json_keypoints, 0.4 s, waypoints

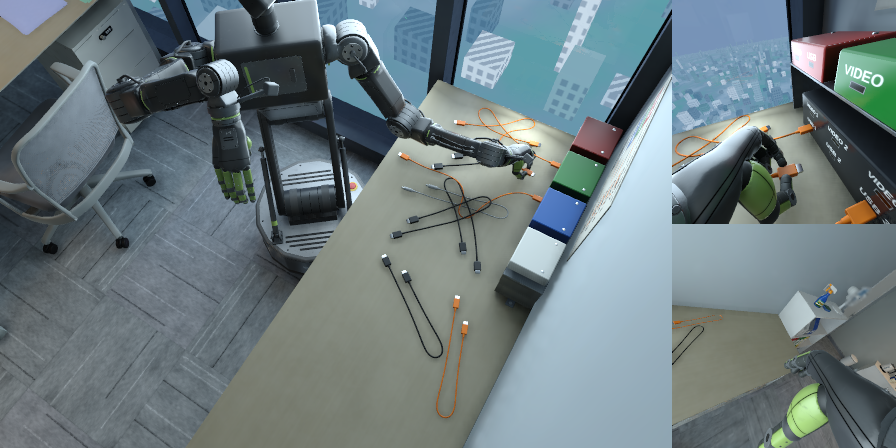R 502 -49 525, 0 0 -100, 100 0 0, 96, tips 15 -12 123, 21 106 124, 4 106 125, -13 107 122, -28 104 102. L 302 728 30, 28 38 -88, 79 -61 -1, 5, tips 17 -32 108, 18 -57 110, 7 -45 63, -10 -43 56, -22 -42 51. Base. Camera 1150 161 1526, -45 -3 -89, 10 99 -8
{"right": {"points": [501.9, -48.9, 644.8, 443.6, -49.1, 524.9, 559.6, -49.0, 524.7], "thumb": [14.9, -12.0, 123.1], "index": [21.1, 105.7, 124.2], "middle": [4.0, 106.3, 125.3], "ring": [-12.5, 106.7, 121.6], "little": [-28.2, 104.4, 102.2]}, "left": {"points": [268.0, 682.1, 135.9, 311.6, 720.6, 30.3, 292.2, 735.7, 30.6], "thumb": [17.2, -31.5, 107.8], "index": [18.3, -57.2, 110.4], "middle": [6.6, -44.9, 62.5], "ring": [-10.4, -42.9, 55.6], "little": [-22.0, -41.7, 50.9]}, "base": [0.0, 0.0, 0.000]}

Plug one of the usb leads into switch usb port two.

{"right": {"points": [500.7, -49.4, 645.2, 442.6, -49.5, 525.2, 558.6, -49.4, 525.1]}, "left": {"points": [268.2, 682.8, 136.3, 310.1, 722.6, 30.6, 294.3, 734.9, 30.9], "thumb": [17.7, -47.9, 96.0], "index": [23.2, -34.9, 94.0], "middle": [6.6, -45.0, 63.3], "ring": [-10.6, -43.2, 55.3], "little": [-21.3, -40.7, 51.5]}, "base": [-0.4, 0.0, 0.000]}
